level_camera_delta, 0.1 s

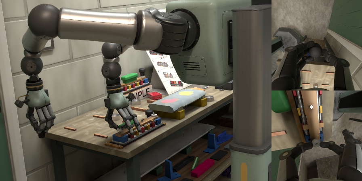R -94 522 1457, 8 99 -15, 77 -15 -62, 16, tips 0 -19 129, 23 77 145, 0 15 130, -23 77 145. L -381 466 1374, 0 100 1, -82 -1 57, 31, tips 0 22 144, 23 -15 145, 0 -27 147, -23 -14 144. Base. Camera 585, -2 25 97, 100 6 0

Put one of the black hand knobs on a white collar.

R500505500500500500485t500504497i500500500m500493496r500500500 L500500500500500500485t500487496i500502499m500520494r500501500 B500500500
